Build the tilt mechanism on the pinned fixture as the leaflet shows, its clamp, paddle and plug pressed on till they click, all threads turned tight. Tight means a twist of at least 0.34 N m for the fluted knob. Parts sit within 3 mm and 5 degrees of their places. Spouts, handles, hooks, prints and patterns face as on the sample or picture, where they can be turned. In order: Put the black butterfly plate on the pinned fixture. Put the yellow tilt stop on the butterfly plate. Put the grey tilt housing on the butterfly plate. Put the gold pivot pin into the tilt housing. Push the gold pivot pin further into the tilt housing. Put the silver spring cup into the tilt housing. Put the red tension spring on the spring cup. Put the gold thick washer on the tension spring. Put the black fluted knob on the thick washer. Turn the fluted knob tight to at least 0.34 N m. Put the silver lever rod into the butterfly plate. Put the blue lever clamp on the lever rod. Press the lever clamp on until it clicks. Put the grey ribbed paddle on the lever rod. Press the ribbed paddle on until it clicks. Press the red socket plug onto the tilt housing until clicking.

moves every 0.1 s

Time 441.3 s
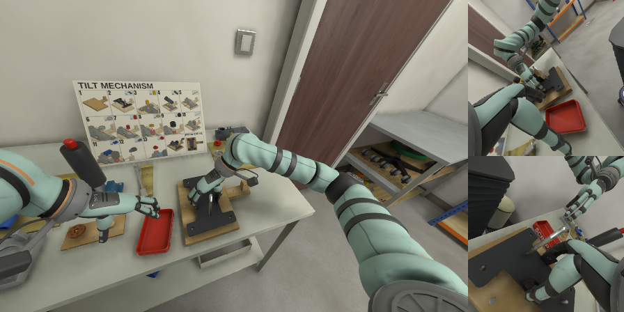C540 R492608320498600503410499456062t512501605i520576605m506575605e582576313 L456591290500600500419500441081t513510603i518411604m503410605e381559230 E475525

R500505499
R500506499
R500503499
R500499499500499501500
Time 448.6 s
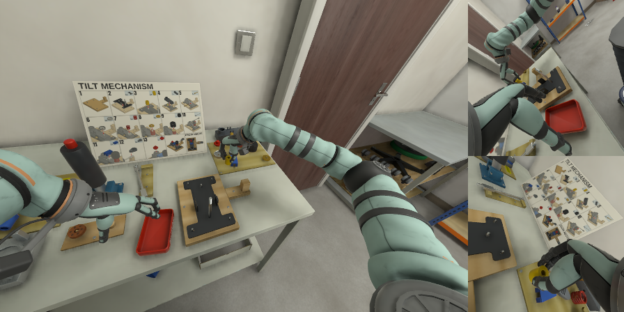C540 R503598358501600501421500561017t513521604i520550605m505552605e588564313 L455591290500600500419500441081t513510603i518411604m503410605e381559230 E475525

R465500462500488501500t500510498i499497499m500495498
R466502463499489500500t501513497i499496499m500494498
R470506468499490500500t501513497
R475508473500491501500i499495499
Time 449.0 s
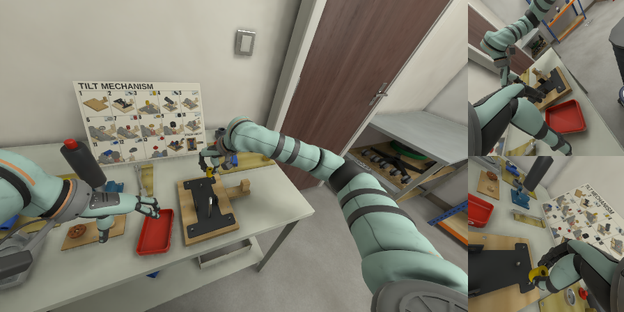C540 R489600343501600501411500546017t513522604i520550605m506552606e580567316 L455591290500600500419500441081t513510603i518411604m503410605e381559230 E475525

R484510481500493501500t500510498
R491510489500496500500t500509498i499496499
R497505495500498500500t500507499i500497499m499494498
Rt500506499i500498499m499495498
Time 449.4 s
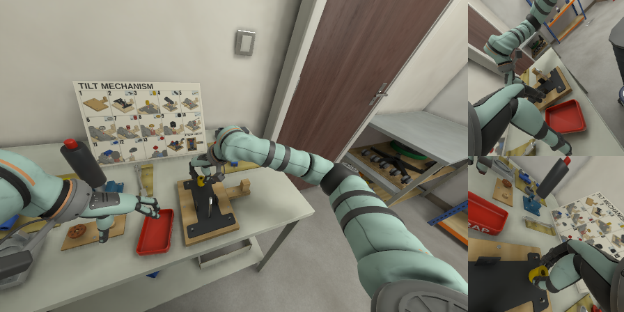C540 R483604337500600501408500540017t513521605i520550606m505552606e577571316 L455591290500600500419500441081t513510603i518411604m503410605e381559230 E475525

Rt500505499m500496498
Rt500504499
Ri499499500m500497499
Rt501506499m500496499
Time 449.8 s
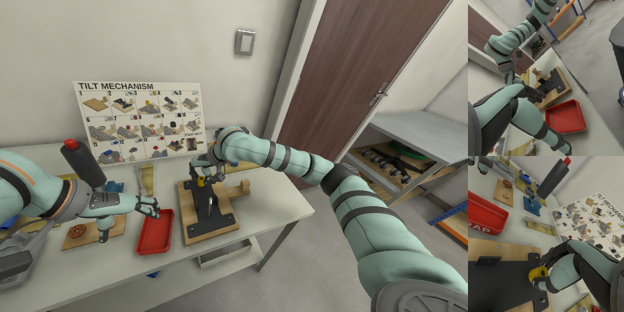C540 R484604337500600501408500540018t513520605i520550605m506551605e577571316 L455591290500600500419500441081t513510603i518411604m503410605e381559230 E475525

Rt501508498i499498499
R501499500
Rt500506499
Rt500508499m499495498
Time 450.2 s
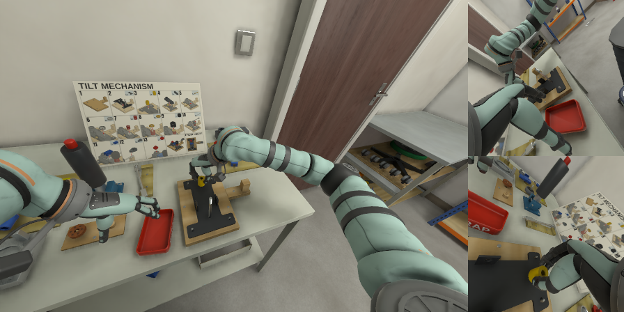C540 R484604338500600501408500540017t513521604i520550605m506552606e577571316 L455591290500600500419500441081t513510603i518411604m503410605e381559230 E475525

Rt501511497i500497499m499494497
hold
R500499499501500499500t500509498m500495498
R499500499503500498500t500510498i499496499m500494498
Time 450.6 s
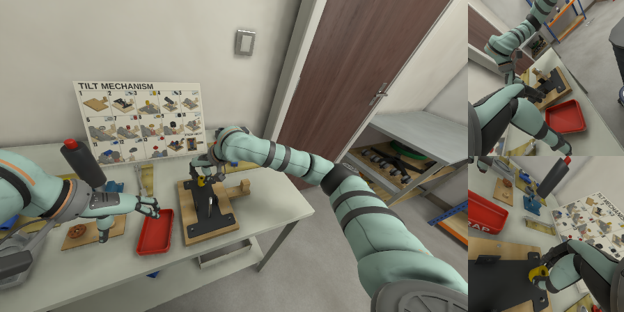C540 R484604338501600501408500540016t514522604i520550605m505552606e577571316 L455591290500600500419500441081t513510603i518411604m503410605e381559230 E475525

R498501498504500498500t500512497i499495499m500493497
R499504498
R500507499t500510498i499496499
R501508499t500509498m500494498
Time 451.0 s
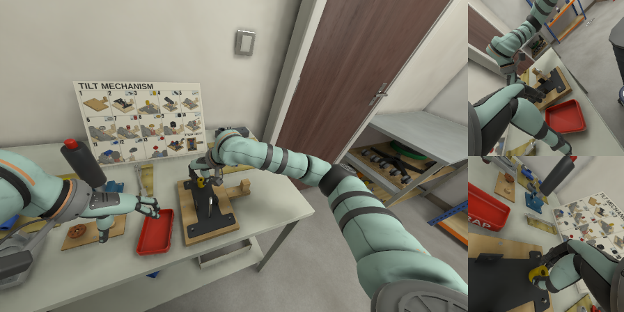C540 R483607338503600505408500540016t513522604i520550605m505551606e576572316 L455591290500600500419500441081t513510603i518411604m503410605e381559230 E475525

R501506499t500507498i500497499m500495498
Rt499507499i500498499
Rt499506499
hold
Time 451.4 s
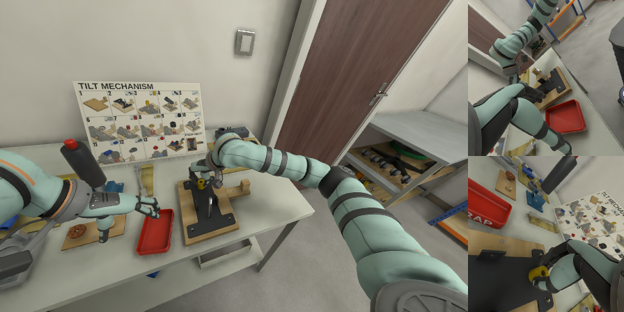C540 R483609338502600505408500540017t513521605i520550605m505551605e576573316 L455591290500600500419500441081t513510603i518411604m503410605e381559230 E475525

Rt500507499
Rt500504499i500499500m500498499 L498495498500499500500
Rt501500500i500500501m500500501 L494489496500497500500
Rt500499500i500501500m500501500 L487484492500494500500
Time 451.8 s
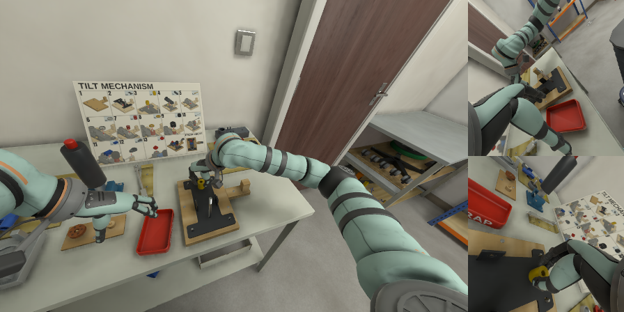C540 R483609338502600505408500540018t513520605i521550605m506552606e576573316 L454589289500600500421500439081t513510603i518411604m503410605e381557229 E475525

R500498499t500498500i500502500m500502500 L478481487500492500500
R500495499t500498500i500503500 L476484486500492500500
R500488499t500497500i500503500m500503500 L480492489500494500500
R500480499t500494500i500510500m500509500 L488498493500496500500
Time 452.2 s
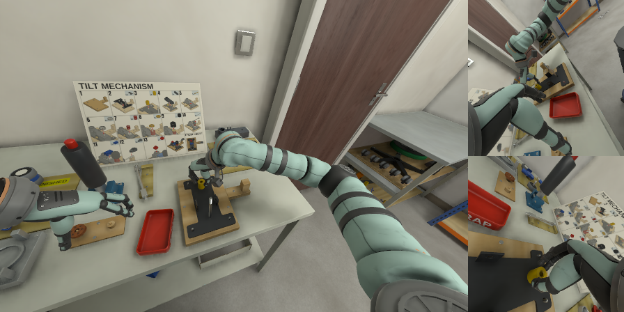C540 R483606338502600505408500540023t513518605i520553606m506554606e576572316 L445583285501600500428501431081t513510603i518411604m503410605e376552218 E475525

R500471499t500497500
R501470499t500499500
R501476499t500501500
R501484499
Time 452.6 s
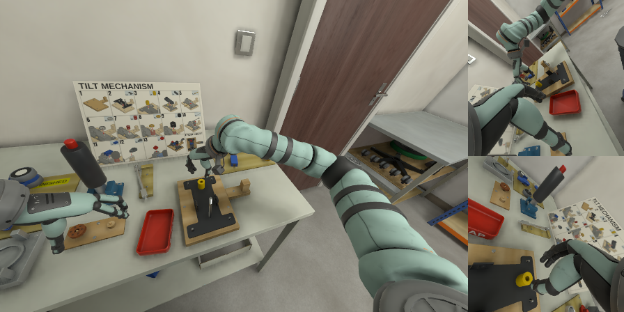C540 R483595338502600505408500540034t513515605i521562605m506562606e576565318 L444584284500600500429500430081t513510603i518411604m503410605e376551216 E475525

hold
R500497499
hold
hold
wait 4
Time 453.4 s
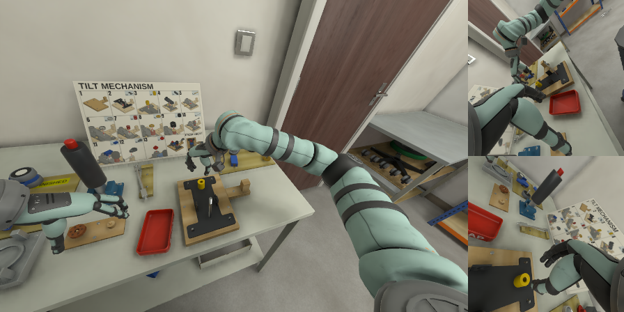C540 R483594338502600505408500540034t513516605i521562605m506563606e576564318 L444584284500600500429500430081t513510603i518411604m503410605e376551217 E475525

B501498499
B503491496
B506482492
R504500502 B509472489
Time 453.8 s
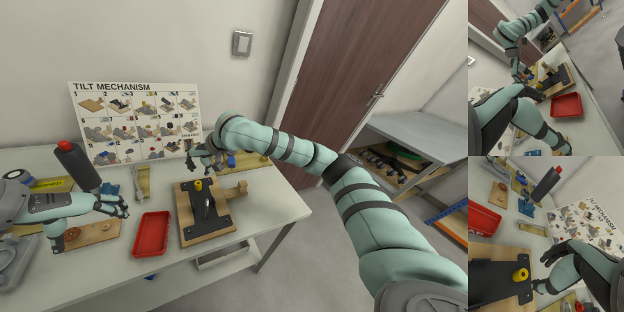C540 R484593338503600505408501540034t513516605i521562605m506563606e577564319 L444584285501600501429501430081t513510603i518411604m503410605e378552218 E475525

B511463485
B514456482
L503498500 B516450479
B517444477
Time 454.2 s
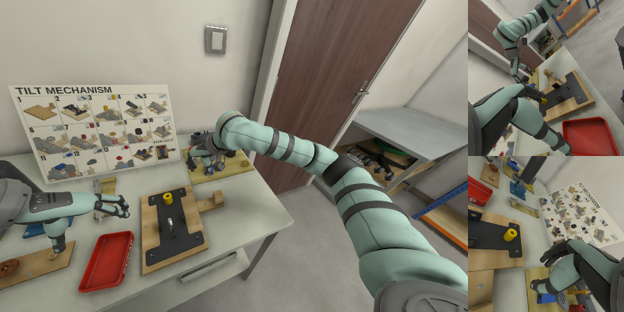C540 R484594338503600505408500540034t513516605i521562605m506563606e576564318 L444584284500600500429500430081t513510603i518411604m503410605e376551217 E475525

R501498499 B518440475
B519438474
B520437473
B520437473
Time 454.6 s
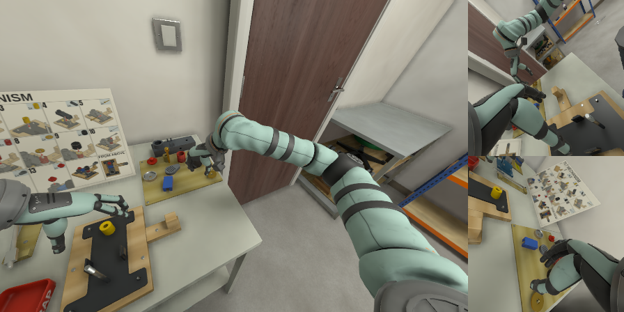C540 R483594338502600505408500540034t513516605i521562605m506563606e576564318 L444584284500600500429500430081t513510603i518411604m503410605e376551217 E475525

B519439474
B517443477
B516448479
B514454481
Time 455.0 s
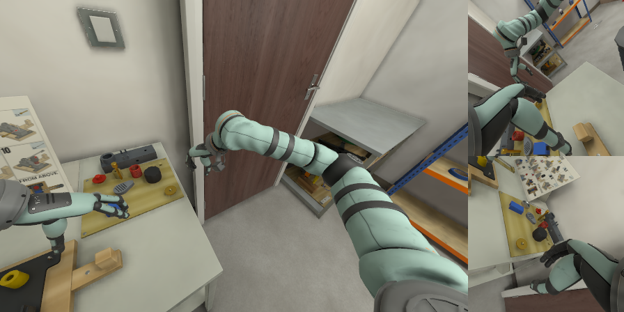C540 R483594337502600505408500540034t513516605i521562605m506563606e575564317 L444584284500600500429500430081t513510603i518411604m503410605e375551216 E475525

B512462483
B510470487
B507479491
B504489495
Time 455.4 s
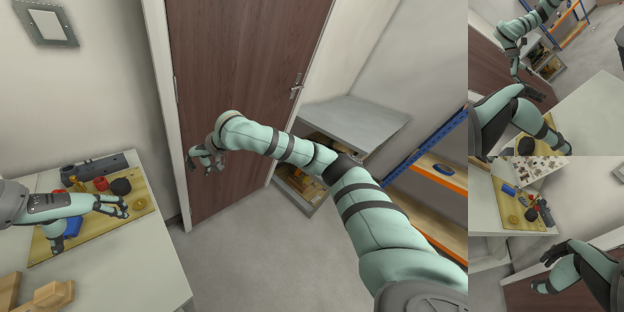C541 R483594337502600504408500540034t513516605i521562605m506563606e575564317 L443584284500600500429500430081t513510603i518411604m503410605e375551215 E475525

hold
hold
hold
hold
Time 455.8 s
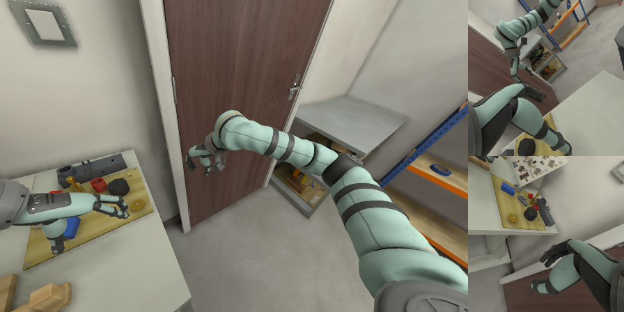C540 R483593338503600505408500540034t513516605i521562605m506563606e576564318 L444584284500600500429501430081t513510603i518411604m503410605e377551217 E475525

hold
E506502
E528510
E560521
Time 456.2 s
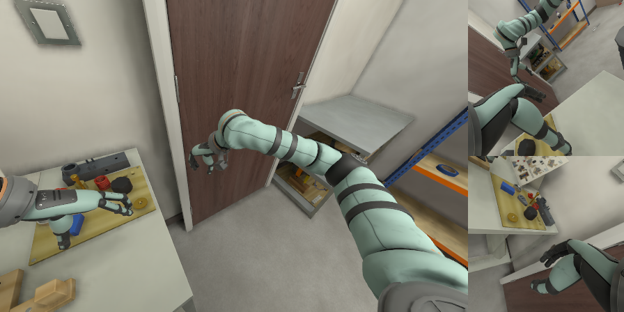C541 R487593338503600505410500543034t513516605i521562605m506563606e579564315 L446583286500600500427500432081t513510603i518411604m503410605e376551221 E477526

E593532
E617540
E627543
E620541
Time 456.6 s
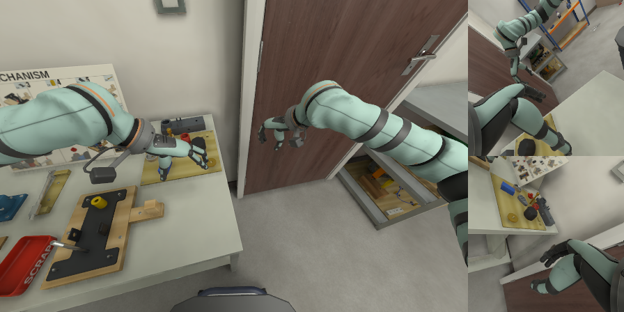C552 R536590334504600503437500577034t513516605i521562605m506563606e609560275 L476580305500600500405500470081t513510603i518411604m503410605e385547276 E503535

E597533
E562521
hold
hold
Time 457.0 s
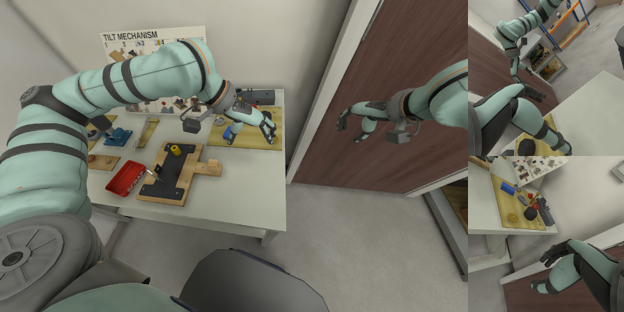C557 R569588318505600502465500594034t513516605i521562605m506563606e618558238 L503578310500600500400500502081t513510603i518411604m503410605e407545312 E522542

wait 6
Li501500500
Li502500500m501500500
Lm502500500
hold
hold
hold
hold
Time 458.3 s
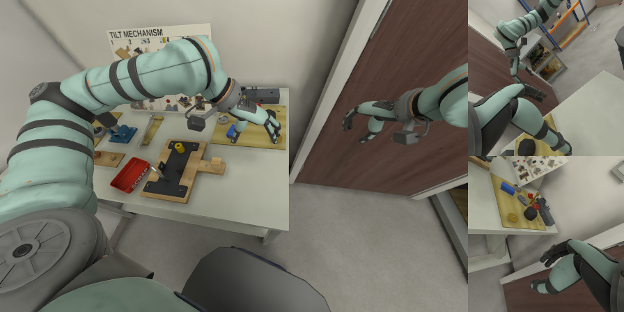C557 R570588318505600501466500594034t513516605i521562605m506563606e618558237 L504578310500600500400500503081t513510603i520411604m505410605e408545313 E523542

R494492495500496500500 L500495506500496500500t500499500i500503501m500502500
R486486491500492500500 L501492514500491500500t500497501i500504501
R475485485500488501500 L501494524500487500500t500484504i500509503m500509501
R465486479500484501500 L502498531500484500500t500498501i500501500m500502500
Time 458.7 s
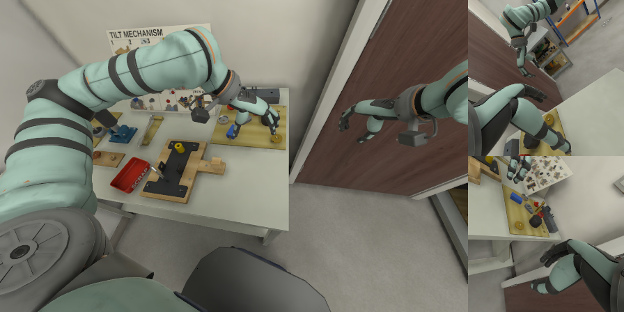C557 R564584314505600502456500590034t513516605i521562605m506563606e618556238 L504576316500600499400500491078t513506605i520416606m505414605e408544313 E523542

R460488476499482501500 L502501534501483500500
R459490476499481501500 L503502535501483500500
R459491475499481501500 L503503535501482500500
R459493474499481501500 L502505535501482500500i500499500
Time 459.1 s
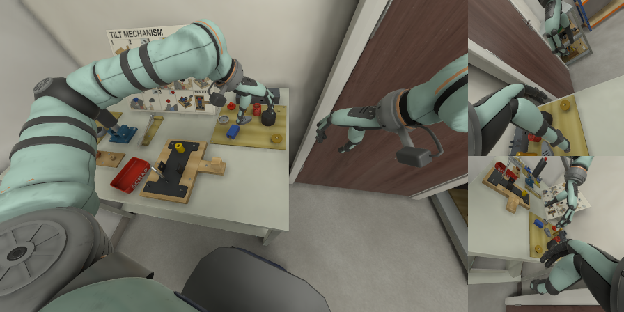C557 R546579304503600502433500574034t513516605i521562605m506563606e616555242 L505577332500600499406500465080t513507604i520415605m505414605e411544314 E523542

R458494475499481501500 L502506535501482500500
R458495475499481501500 L503506535501482500500
R458496474499481501500 L503506534501483500500
R458496475499481501500e479507523 L503506535501483500500
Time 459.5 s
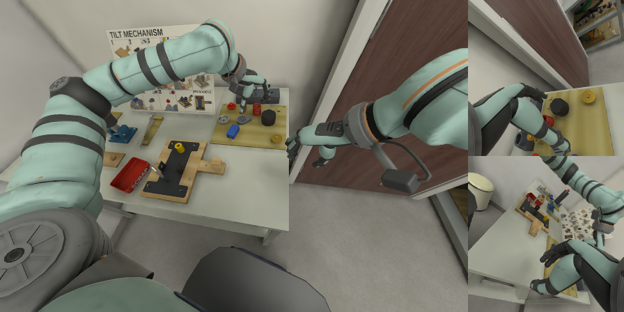C557 R527578293502600502414501551034t513516605i521562605m506563606e610555250 L507581348500600499419499442081t513507604i520414605m505414605e416546316 E523542

R458498475499481501500 L502507534501482500500
R458500475498481501500 L502508534501482500500
R459502475499482501500 L503509534501482500500
R462504477499483501500 L503508534501482500500
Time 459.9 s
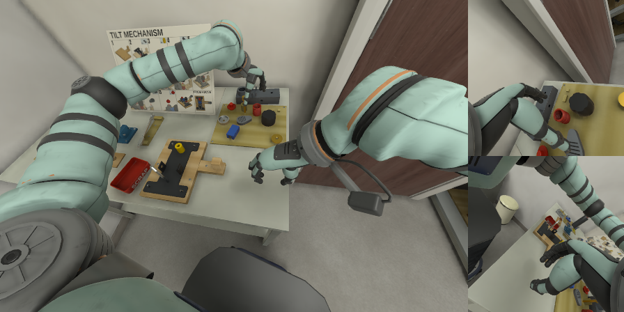C557 R509578282501600501403501525034t513516605i521562605m506563606e598557261 L508585364500600499438499422081t513507604i520414605m505414605e424548319 E523542

R472507482499486501500 L503509533502482500500
R483508488499491501500 L503510533502483500500
R492505493500495501500 L504510533501483500500
L504511532501482500500
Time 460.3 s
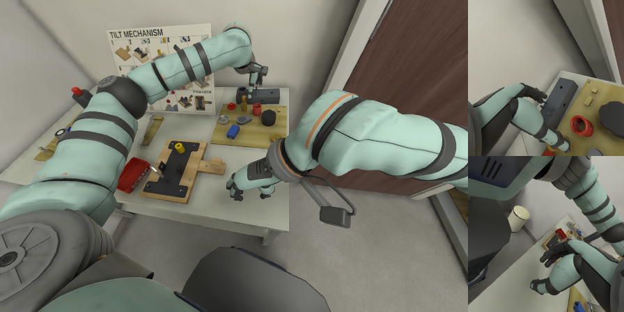C557 R500582277500600500400500509034t513516605i521562605m506563606e591560266 L509590379500600499460499408081t513507604i520414605m505414605e435550321 E523542

L503513531501482500500
L502514530501483500500
L502513522501486500500
L501512513501490501500
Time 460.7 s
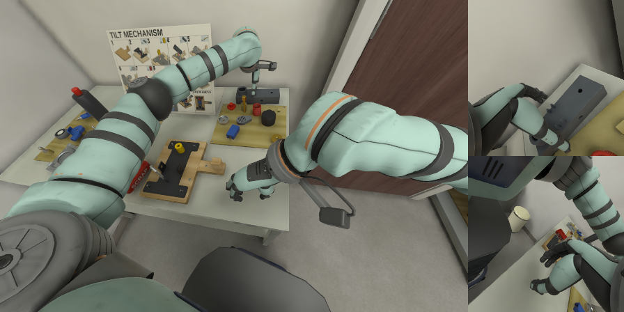C557 R500582276500600500400500509034t513516605i521562605m506563606e591560265 L510597392500600498484498401081t513507604i520414605m505414605e448553321 E523542

L501506506502494501500
hold
hold
hold
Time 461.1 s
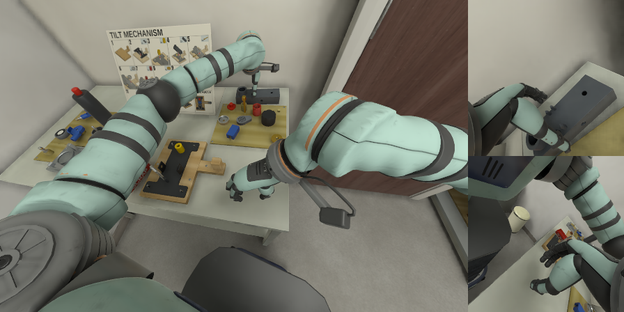C557 R500582276500600500400500509034t513516605i521562605m506563606e591560266 L510599394499600500490500401081t513507604i520414605m505414605e451554321 E523542

L499506497500500499500t500497500i500503500m500503500
L499512497t500491500i500508500m500508500
L499514498500501499500t500488500i500512500m500512500
L499513498t500489500i500511500m500512500
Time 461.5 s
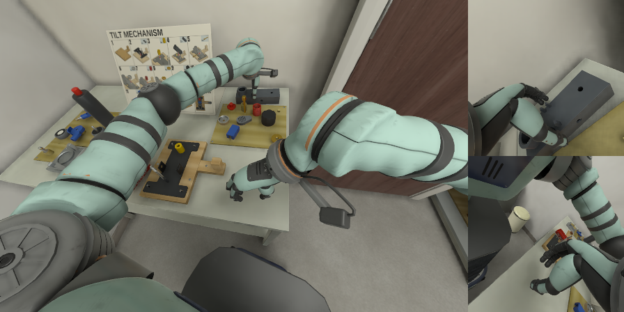C557 R500582276500600500400500509034t513516605i521562605m506563606e591560265 L510604394501600500489500401064t513499605i520422605m505422605e451556321 E523542

L499509498t500492500i500506500
L499506498t500492500i500503500
L500502498t501483499i500507500m500507499
Lt501474496i499513499m500512498
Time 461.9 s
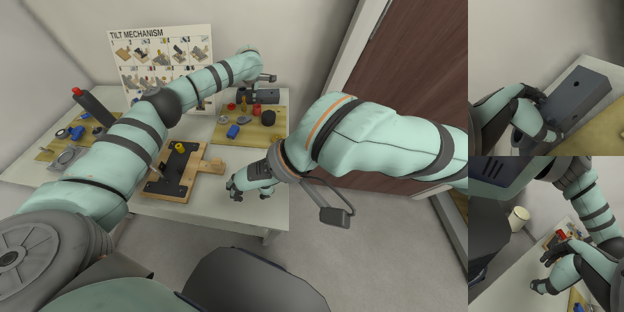C557 R500582277500600500400500509034t513516605i521562605m506563606e591560266 L510607394501600500489500401051t513492605i520428605m505428605e451558321 E523542

Lt502473495i499514499m500513498
Lt502472494i499515498m500515497
hold
hold
L500492498500501500500
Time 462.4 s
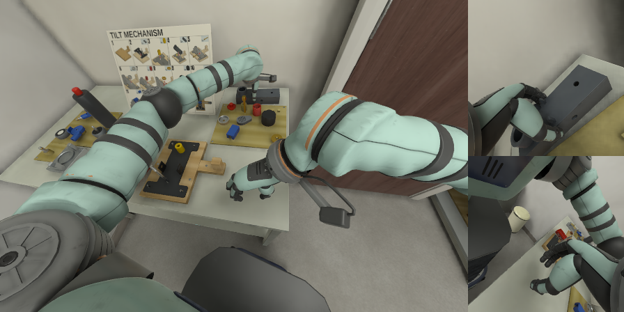C557 R500582277500600500400500509034t513516605i521562605m506563606e591560266 L510607394501600500489500401049t513491605i520429605m506429605e451558321 E523542

L499483497500503500500
L498471496501508500500t502474495i499514499m499513498
L496462493500512500500t501475496i499513499
L492456489500515500500t501477496i499512499m499512498e481481502
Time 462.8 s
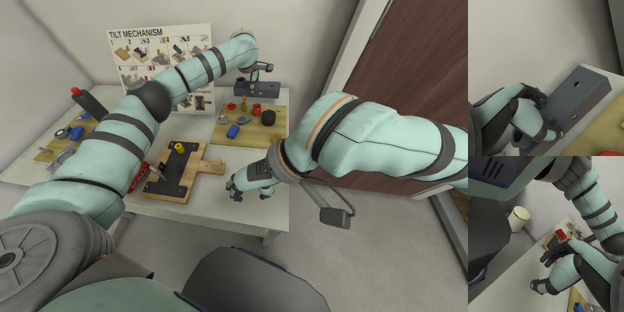C557 R500582276500600500400500509034t513516605i521562605m506563606e591560265 L508595392501600500475500403050t513491605i520429605m505429605e446554321 E523542

L487455484500517500500t501478496
L482458479500518500500m500511498
L479462475499518500500i499511499
L476467472499518500500i499512499
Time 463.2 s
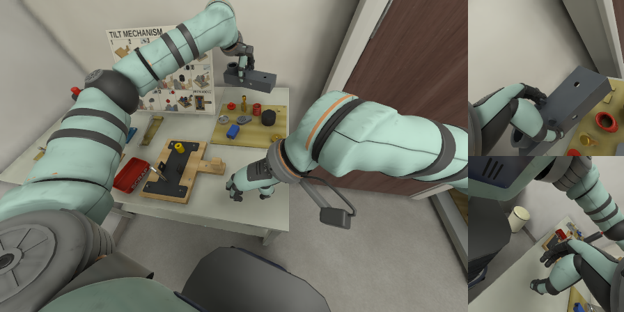C557 R500582276500600500400500509034t513516605i521562605m506563606e591560265 L500578383500600500450500414050t513491605i520429605m505429605e430546320 E523542

L473471469499518500500t501477496m500512498
L471476466499518500500
L470480465499518500500
L469484465499518500500
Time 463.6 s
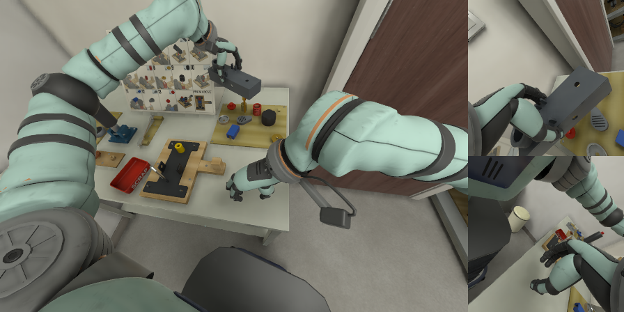C557 R500582276500600500400500509034t513516605i521562605m506563606e591560265 L487569369500600500428500430050t513491605i520429605m506429605e412542314 E523542

L469487464499518500500
L469490463499518500500
L469492463499518500500
L468494463499518500500
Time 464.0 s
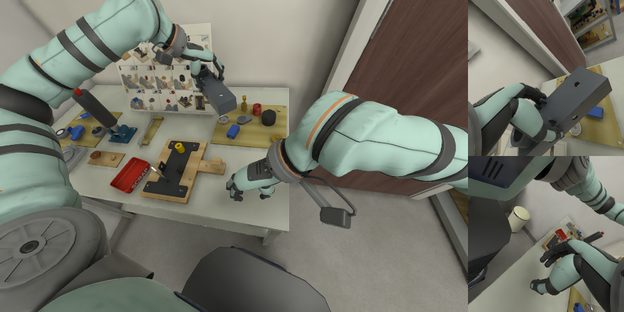C557 R500582276500600500400500509034t513516605i521562605m506563606e591560265 L473567353500600500412501453050t513491605i520429605m506429605e395539303 E523542

L468496463499518500500
L468497463499518500500
L468499463499518501500
L469501463499518501500
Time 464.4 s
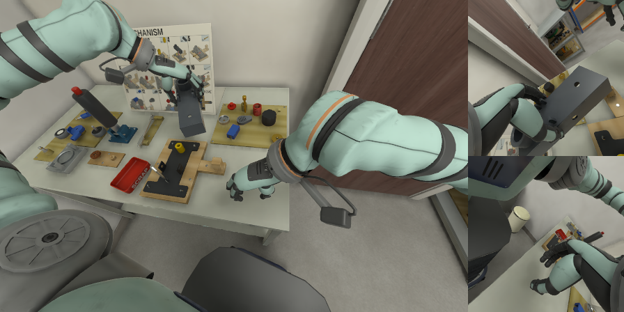C557 R500582277500600500400500509034t513516605i521562605m506563606e592560265 L459567337500600500402500479050t513491605i520429605m506429605e383530287 E523542

L469503464499518500500
L472504468499516500500e495473468
L476504472499514500500e495488477
L476506474499513501500e491503482
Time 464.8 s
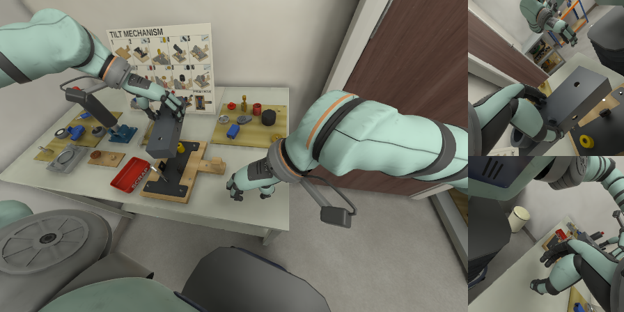C557 R500582277500600500400500509034t513516605i521562605m506563606e591560266 L447570324500600500400500502050t513491605i520429605m506429605e380517271 E523542

L475510473499514501500e487513483
L479515474499514500500e489516487
L488520483499509500500e495510497
L496522493499504501500e499505505
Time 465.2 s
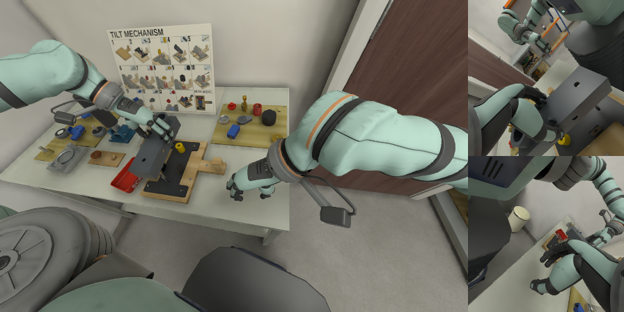C557 R500582277500600500400500509034t513516605i521562605m506563606e592560266 L440579316500600500402500518050t513491605i520429605m506429605e376522265 E523542

L500518498
L501513499
hold
L500499498
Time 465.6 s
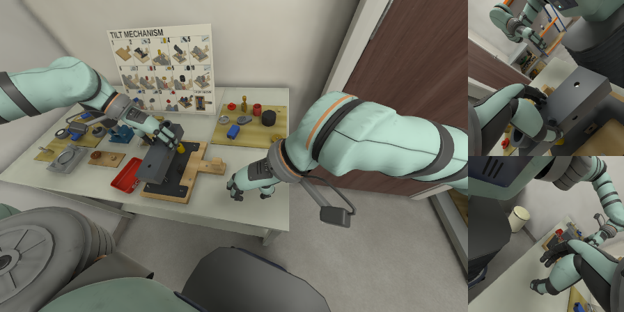C557 R500582277500600500400500509034t513516605i521562605m506563606e592560265 L440584316499600499402500518050t513491605i520429605m506429605e376523266 E523542

hold
hold
hold
hold
L501496499
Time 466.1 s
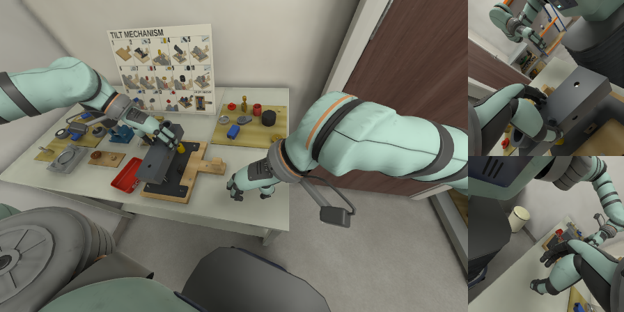C557 R500582277500600500400500509034t513516605i521562605m506563606e592560266 L440584316499600499402499518050t513491605i520429605m506429605e376523266 E523542

L502496499
hold
hold
L500500500499500500500
